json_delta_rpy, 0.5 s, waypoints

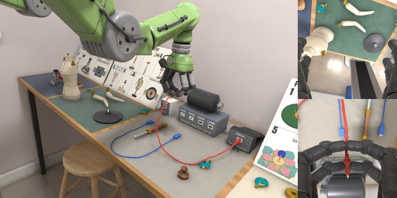R 461 -242 166, -1 0 -100, 27 96 0, 0, tips 19 -7 131, 18 5 131, -18 10 129, -18 -11 130. L 550 199 302, 0 0 -100, 0 -100 0, 126, tips 18 74 147, 18 -74 147, -18 -74 147, -18 74 147. Base. Camera -193 -499 434, 81 45 -38, 50 -86 6

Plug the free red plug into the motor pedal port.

{"right": {"position": {"x": 50.1, "y": 21.1, "z": -102.7}, "rotation": {"roll": 0.2, "pitch": -1.0, "yaw": 0.8}, "thumb": {"thumb_x": 0.0, "thumb_y": 20.9, "thumb_z": -18.2}, "index": {"index_x": 0.0, "index_y": -30.8, "index_z": -29.4}, "middle": {"middle_x": 0.0, "middle_y": -28.2, "middle_z": -23.7}, "ring": {"ring_x": 0.0, "ring_y": 28.8, "ring_z": -23.7}}, "left": {"position": {"x": 0.2, "y": 0.0, "z": -0.4}, "rotation": {"roll": 0.1, "pitch": 0.1, "yaw": 0.0}}, "base": {"forward": 0.1, "left": -0.1, "turn_left": 0.0}}
